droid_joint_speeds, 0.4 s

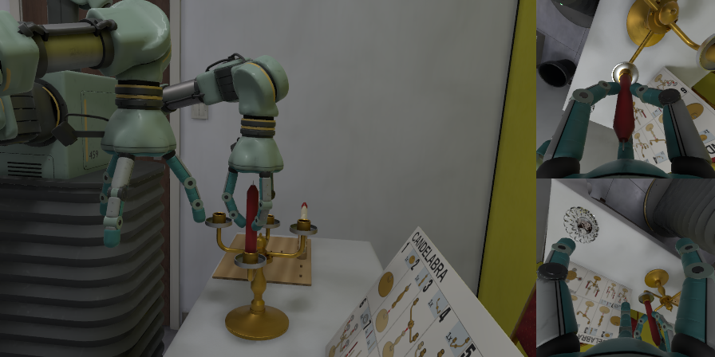R joints 101 72 -79 133 -119 130 107, 329 -329 309, 0 0 -100, 0 100 0, 142, tips 0 -82 147, 71 41 147, -71 41 147. L joints 106 -13 -100 68 -100 100 109, 463 -163 268, -2 0 -100, 47 88 -1, 17, tips 0 16 147, 15 -8 147, -14 -8 146. Torso joints 365. Base. Camera 551 -845 464, -9 98 -17, 99 10 4

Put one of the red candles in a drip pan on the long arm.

[0.00, 0.00, 0.00, 0.00, 0.00, 0.00, 0.00, 0.00, 0.000, 0.000, 0.000, 0.000, 0.000, 0.000, 0.000, 0.000, 0.000, 0.13, -0.01, 0.04, -0.06, 0.06, 0.11, -0.10, 0.82, 0.000, 0.020, 0.004, 0.019, -0.013, 0.006, -0.015, -0.009, 0.004, 0.000, 0.000, 0.000, 0.000]
